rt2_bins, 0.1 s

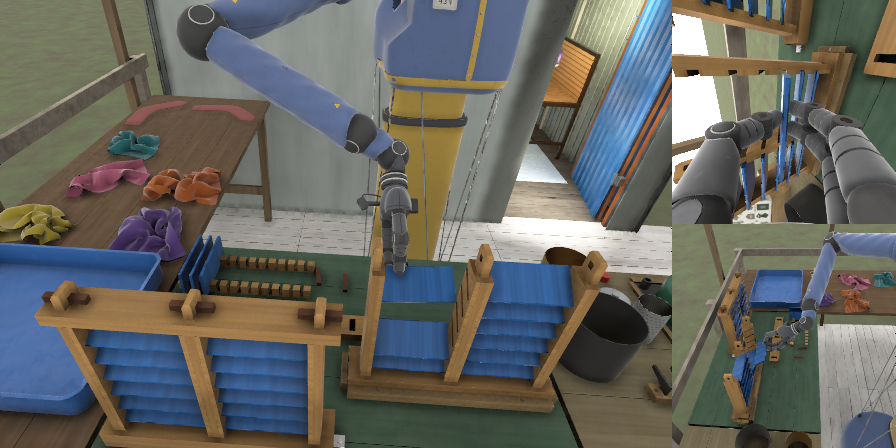R 797 -182 1036, 82 6 -58, -58 0 -82, 2, tips 0 -12 175, 15 13 178, -15 13 178. Base. Camera 1441 -305 1613, -81 -2 -59, -5 100 4

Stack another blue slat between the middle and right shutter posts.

0 131 128 127 129 130 126 255 128 128 128 128 128 128 128 128 128 128 128 128
